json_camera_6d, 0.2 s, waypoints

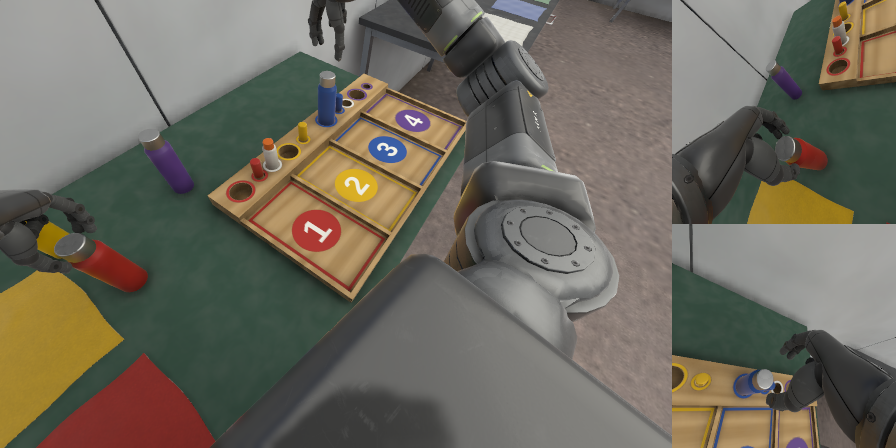R -19 -409 587, -5 52 85, -57 -71 41, 66, tips 15 6 124, 24 87 125, 6 87 125, -10 40 66, -21 39 59. L -394 32 380, -6 53 85, 9 85 -52, 50, tips 15 -14 125, 24 -79 125, 6 -80 125, -10 -41 66, -21 -39 59. Base. Head -43 54. Camera 1315, 6 -53 -85
{"right": {"position": [-0.019, -0.409, 0.587], "rotation": [-0.819, 0.468, -0.333, -0.572, -0.712, 0.407], "gripper": 0.066, "thumb": [0.015, 0.006, 0.124], "index": [0.024, 0.087, 0.125], "middle": [0.006, 0.087, 0.125], "ring": [-0.010, 0.040, 0.066], "little": [-0.021, 0.039, 0.059]}, "left": {"position": [-0.394, 0.032, 0.380], "rotation": [0.994, -0.039, 0.099, 0.086, 0.847, -0.525], "gripper": 0.050, "thumb": [0.015, -0.014, 0.125], "index": [0.024, -0.079, 0.125], "middle": [0.006, -0.080, 0.125], "ring": [-0.010, -0.041, 0.066], "little": [-0.021, -0.039, 0.059]}, "base": [0.000, 0.000, 0.000], "head": [-0.751, 0.949]}

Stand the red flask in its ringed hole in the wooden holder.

{"right": {"position": [-0.019, -0.410, 0.587], "rotation": [-0.819, 0.468, -0.333, -0.572, -0.712, 0.407], "gripper": 0.066, "thumb": [0.015, 0.006, 0.124], "index": [0.024, 0.088, 0.125], "middle": [0.006, 0.088, 0.125], "ring": [-0.010, 0.040, 0.066], "little": [-0.021, 0.040, 0.058]}, "left": {"position": [-0.394, 0.032, 0.380], "rotation": [0.994, -0.039, 0.099, 0.086, 0.847, -0.525], "gripper": 0.045, "thumb": [0.015, -0.019, 0.125], "index": [0.024, -0.074, 0.125], "middle": [0.006, -0.075, 0.125], "ring": [-0.010, -0.041, 0.066], "little": [-0.021, -0.039, 0.059]}, "base": [0.000, 0.000, 0.000], "head": [-0.750, 0.949]}
